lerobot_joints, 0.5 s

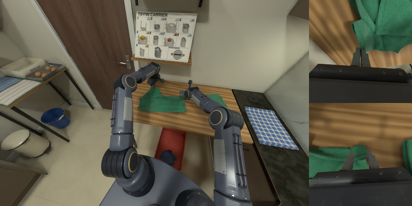R joints -23 78 1 43 -29 28 11, 738 123 77, 57 30 -77, 46 -89 0, 34. L joints 21 58 24 45 -51 67 -101, 681 399 111, 20 16 -97, -96 25 -15, 2. Torso joints 547. Base. Head 29 49. Camera 43 40 718, 58 32 -75, 48 -88 0
{"right_j1.pos": -23.0, "right_j2.pos": 78.5, "right_j3.pos": 1.5, "right_j4.pos": 43.1, "right_j5.pos": -29.1, "right_j6.pos": 28.4, "right_j7.pos": 11.0, "right_grip.pos": 31, "left_j1.pos": 21.3, "left_j2.pos": 58.0, "left_j3.pos": 23.8, "left_j4.pos": 45.5, "left_j5.pos": -50.7, "left_j6.pos": 67.2, "left_j7.pos": -101.3, "left_grip.pos": 2, "t1.pos": 547.0, "forward.pos": 0.0, "left.pos": 0.0, "turn_left.pos": 0.0, "pan.pos": 28.7, "tilt.pos": 48.7}

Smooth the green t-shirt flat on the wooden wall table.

{"right_j1.pos": -23.0, "right_j2.pos": 78.5, "right_j3.pos": 1.5, "right_j4.pos": 43.1, "right_j5.pos": -29.1, "right_j6.pos": 28.4, "right_j7.pos": 11.0, "right_grip.pos": 31, "left_j1.pos": 21.7, "left_j2.pos": 53.6, "left_j3.pos": 22.8, "left_j4.pos": 51.0, "left_j5.pos": -46.8, "left_j6.pos": 69.0, "left_j7.pos": -86.9, "left_grip.pos": 1, "t1.pos": 547.0, "forward.pos": 0.1, "left.pos": 0.0, "turn_left.pos": 0.0, "pan.pos": 28.8, "tilt.pos": 48.7}
